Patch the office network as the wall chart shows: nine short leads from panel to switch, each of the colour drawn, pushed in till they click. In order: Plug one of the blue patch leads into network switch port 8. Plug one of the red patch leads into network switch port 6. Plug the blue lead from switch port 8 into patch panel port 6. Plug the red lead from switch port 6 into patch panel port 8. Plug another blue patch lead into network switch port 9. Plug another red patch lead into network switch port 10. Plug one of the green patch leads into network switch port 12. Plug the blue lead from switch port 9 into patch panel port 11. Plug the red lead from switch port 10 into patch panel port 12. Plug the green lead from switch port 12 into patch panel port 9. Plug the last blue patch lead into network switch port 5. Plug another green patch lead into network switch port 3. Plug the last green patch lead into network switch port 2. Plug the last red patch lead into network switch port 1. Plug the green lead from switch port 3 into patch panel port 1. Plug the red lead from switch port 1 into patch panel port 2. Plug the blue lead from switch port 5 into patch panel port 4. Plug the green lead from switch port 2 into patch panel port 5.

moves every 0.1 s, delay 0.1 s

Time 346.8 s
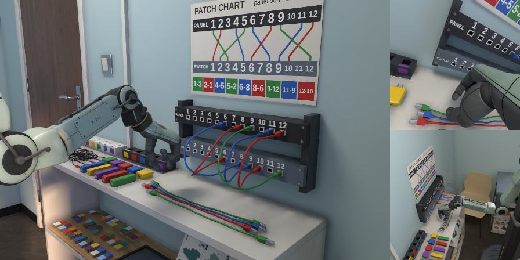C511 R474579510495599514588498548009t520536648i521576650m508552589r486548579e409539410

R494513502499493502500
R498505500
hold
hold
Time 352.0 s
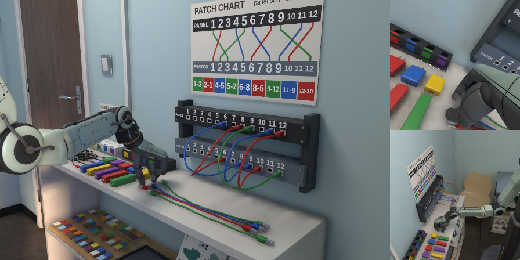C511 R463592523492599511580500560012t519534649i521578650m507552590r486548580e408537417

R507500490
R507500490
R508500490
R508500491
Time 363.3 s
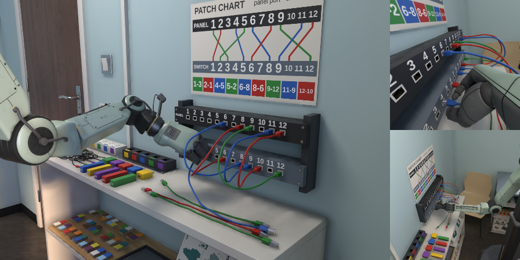C511 R507567508550570550571500429009t519536648i521577651m508552589r486548579e414533423

Ri501494500
Rt500504500i501493500
Rt500506500i501494500
Ri500499499
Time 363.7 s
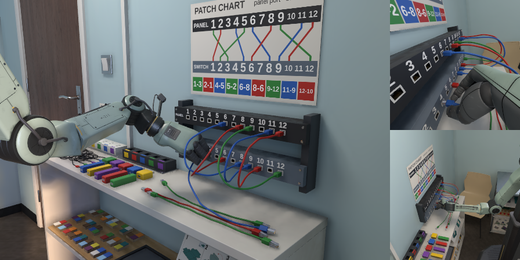C511 R507567508550570550571500429002t519540649i522570651m508552589r486548580e414533423

Rt501508498i501491497m500500499r500500499
Rt502516494i503483493m500500496r500500497
Rt502521492i504476491r500500496
R500500500t502521492m500500496
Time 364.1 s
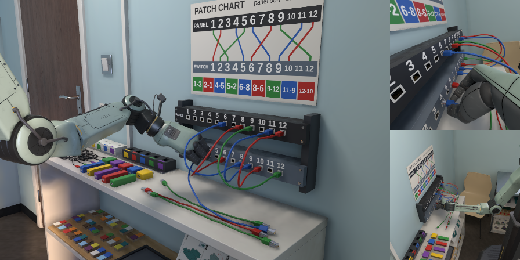C511 R507567508550570550571500429000t520542649i522570650m508552586r486548577e414533423

Rm500500496r500500497
Rm500500496r500500497
Rm500500496r500500497
Rm500500496r500501497
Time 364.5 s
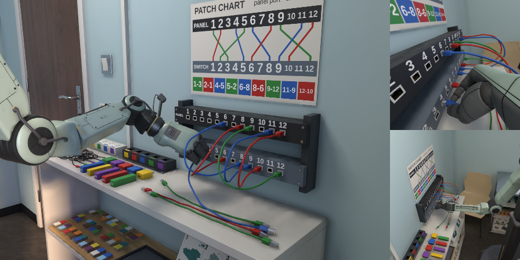C511 R507567508550570550571500429000t519542648i521569650m508553582r486548573e414533423

R497500498m500500496r500501497
R495500495
R494500490501502501500m500501497r500501497
R494500487502503501500
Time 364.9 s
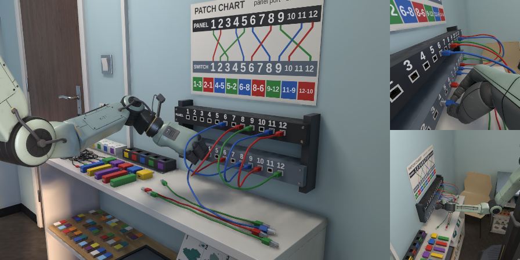C511 R506567506550570550570501429000t519542649i522569650m508553578r486549570e412534421

R501500487502502500500
R510501487r500502499
R513500489
R510500491
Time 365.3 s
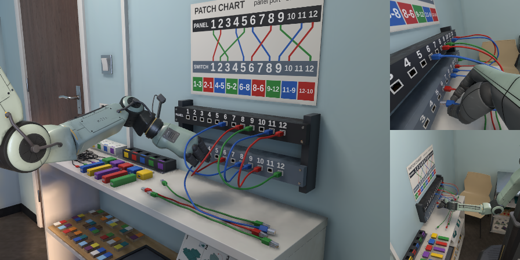C511 R508567501551570551569502427000t519542648i522569650m508554576r486551568e412536418

R505499494
hold
hold
hold
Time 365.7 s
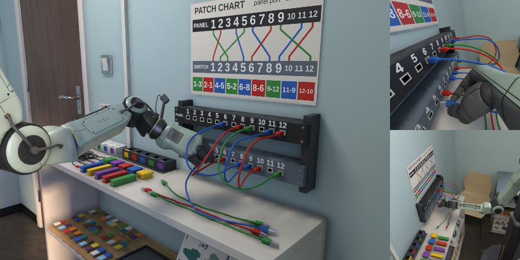C511 R510567499551569551569502427000t519542648i522569650m508554576r486552568e413536417

hold
R500500501500502501500
R499499501499504502500
R499499501499504502500
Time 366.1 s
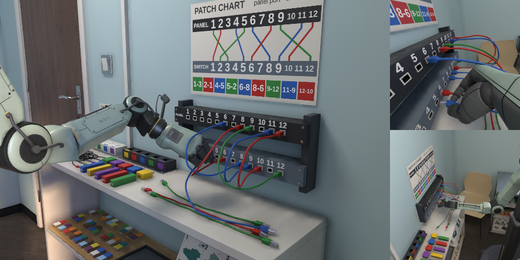C511 R510567499552570549567503425000t519542648i522569650m508554576r486552568e413535419

R500500501499504502500
R502499502
R503499503t504521492m500500499
R503500503
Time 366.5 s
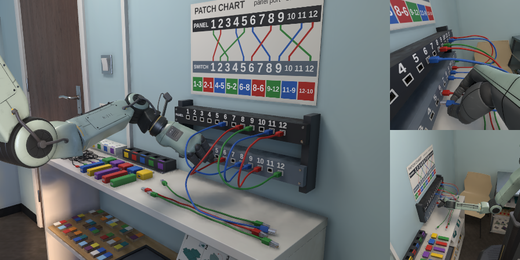C511 R510567500552572546564503423000t519542648i522569650m508554576r486552568e415534422

R503500503
R503499503
R503500503
R503500503
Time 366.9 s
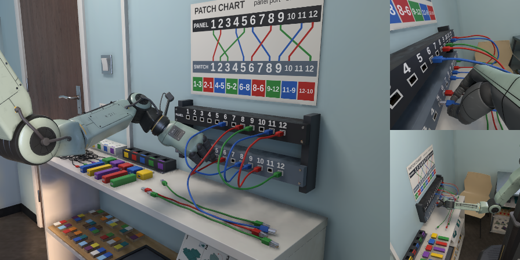C511 R511567502552572546564503423000t519542648i522569650m508554576r486552568e416533423

R502500502
hold
R501500501
hold
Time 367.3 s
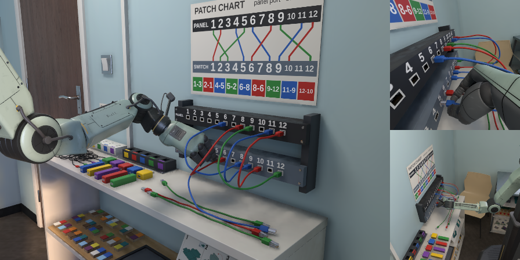C511 R512567502552572546564503423000t519542648i522569650m508554576r486552568e416532424

hold
R502499502t505525491i505474489
R503499504t506536484i507463481m500500501
R505500505t507538483i508462480
R506500506
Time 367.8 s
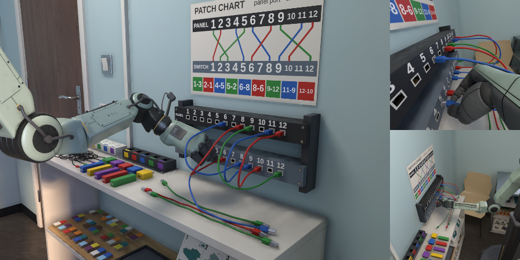C511 R513566503552572546564503423000t518543648i522569650m508554576r486552568e417532425

R507500508t508538482m500500499
R508501509
R509501510
R510501510t507537482i508461479
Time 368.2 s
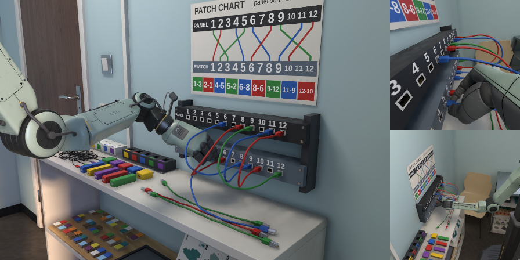C511 R514566504552572546563503423000t517543648i521569650m508554576r486552568e418530427

hold
hold
hold
hold
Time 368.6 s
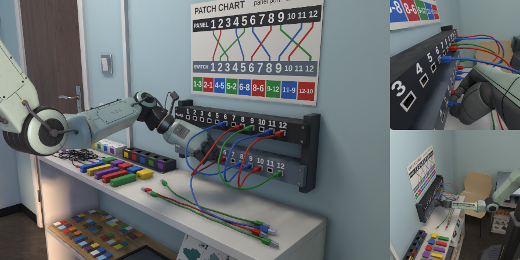C511 R515566505552572546563503422000t514544647i521569650m508554575r486552568e419530428

R504501504500499500500t505519494i504479492
R500500501500500500500t501500500i500499500
R499500500t500499500i500501500
R498499499
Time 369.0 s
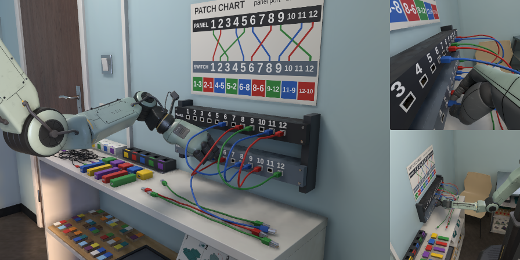C511 R514566504552572545563504422000t514543648i522570651m508554575r486552568e418530427

R496495496500499500500t500500499i500501499
R492490493t500500499
R486484491500499500500t500496500i499504500m500500501r500500501
R479482492500498500500t503495501i499505500m500500502r500498505
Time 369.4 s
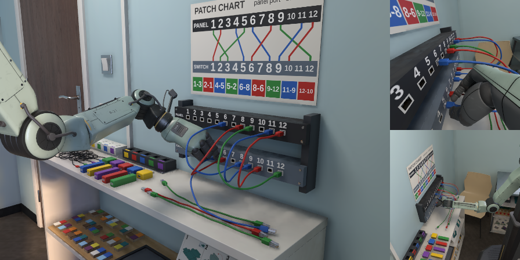C511 R512563503552572546563504423002t514541647i522571650m508554575r486552568e416532424

R470484496497494501500t504496501i499504500m500499508r500497508
R463490501493488503500t504498501m500499505r500497508
R463499504489479505500m500499509r500499506
R465508506486471506500t502500501r500500504
